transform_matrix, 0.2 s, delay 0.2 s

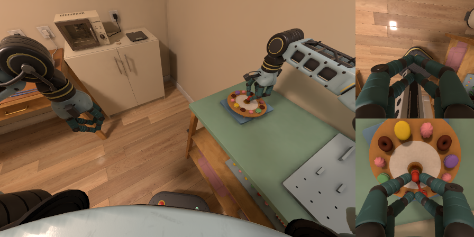R 579 -301 83, 3 -10 -99, 96 27 0, 10, tips 18 -12 131, 19 15 131, -19 7 130, -19 -7 130. L 323 315 122, 0 -1 -100, 64 -77 1, 0, tips 18 5 130, 19 -8 130, -19 -7 131, -19 7 131. Base. Camera 126 8 455, 60 6 -80, 11 -99 0
right matrix: -0.264 0.964 0.030 0.579 0.959 0.266 -0.096 -0.301 -0.101 0.003 -0.995 0.083; gripper: 0.010; thumb: 0.018 -0.012 0.131; index: 0.019 0.015 0.131; middle: -0.019 0.007 0.130; ring: -0.019 -0.007 0.130
left matrix: 0.768 0.640 0.002 0.323 0.640 -0.768 -0.007 0.315 -0.003 0.006 -1.000 0.122; gripper: 0.000; thumb: 0.018 0.005 0.130; index: 0.019 -0.008 0.130; middle: -0.019 -0.007 0.131; ring: -0.019 0.007 0.131
base: 0.000 0.000 0.000

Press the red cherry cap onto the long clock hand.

right matrix: -0.264 0.964 0.029 0.579 0.959 0.265 -0.098 -0.301 -0.102 0.002 -0.995 0.081; gripper: 0.053; thumb: 0.018 -0.034 0.131; index: 0.019 0.034 0.131; middle: -0.019 0.032 0.131; ring: -0.019 -0.032 0.131
left matrix: 0.768 0.640 0.001 0.323 0.640 -0.768 -0.007 0.315 -0.004 0.006 -1.000 0.122; thumb: 0.018 0.004 0.130; index: 0.019 -0.004 0.129; middle: -0.019 -0.003 0.129; ring: -0.019 0.003 0.129
base: 0.000 0.000 0.001
